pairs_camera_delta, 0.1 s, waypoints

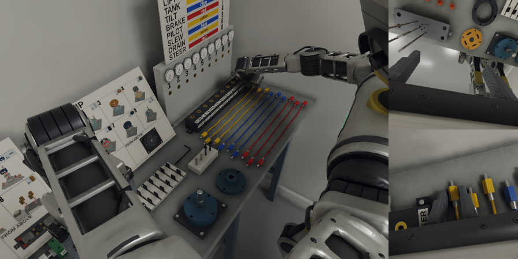R 292 -219 1291, 42 21 88, 80 38 -47, 22. L -151 160 456, 4 74 67, 57 -57 60, 110. Base. Camera 735, -4 -74 -67

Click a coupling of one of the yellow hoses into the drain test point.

R: position x=+0 y=+6 z=+6 rotation rx=-0.3 ry=-0.5 rz=+0.4 | L: position x=+0 y=+0 z=-1 | base forward=+0 left=+0 turn_left=+0.0
